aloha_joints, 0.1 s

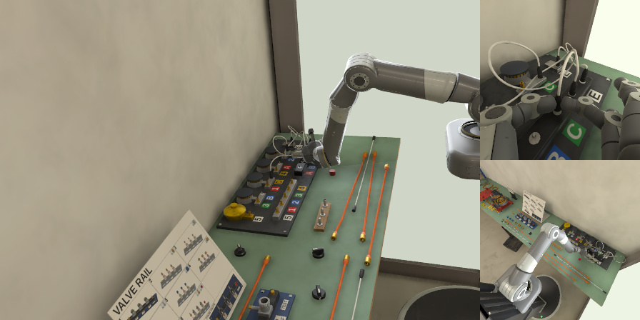R joints -5 69 -16 98 77 -59 99, 707 -295 64, 51 -79 -34, -84 -54 2, 4, tips 0 -18 157, 30 96 176, 0 10 160, -30 96 176. Torso joints 878. Base. Camera 272 1548 1019, 33 -82 -46, -94 -32 -12
[-0.084, 1.204, -0.274, 1.702, 1.340, -1.027, 1.735, 0.03, 0.000, -0.018, 0.157, 0.030, 0.096, 0.176, 0.000, 0.010, 0.160, -0.030, 0.096, 0.176, 0.878, 0.000, 0.000, 0.000]

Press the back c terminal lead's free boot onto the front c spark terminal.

[-0.082, 1.213, -0.272, 1.697, 1.338, -1.025, 1.738, 0.00, 0.000, -0.001, 0.147, 0.030, 0.095, 0.176, 0.000, -0.017, 0.141, -0.030, 0.095, 0.176, 0.878, 0.000, 0.000, 0.000]
